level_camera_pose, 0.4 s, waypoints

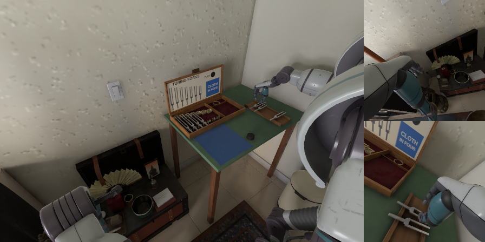R 529 676 1094, -1 100 0, -51 0 86, 12, tips 22 35 153, 23 81 155, 8 54 93. L -323 587 263, 0 100 0, 73 0 -68, 119, tips 21 13 152, 30 -130 154, 6 -130 154. Base. Camera 748, -3 61 79, 100 5 0
R632669523499600500449500586012t500500500i500500500m500500500 L419647316500600500573500432119t500500500i500500500m500500500 B500500500

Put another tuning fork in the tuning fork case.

R633676524500600501452499588014t500501500
